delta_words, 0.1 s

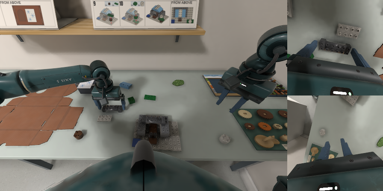R 290 301 247, 1 100 1, -63 0 78, 35. L -157 433 343, 0 100 0, -100 0 2, 110. Base. Head 0 46. Camera 458, 0 72 70, 100 0 0

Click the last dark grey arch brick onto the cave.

R right 0 L down 5 B500500500
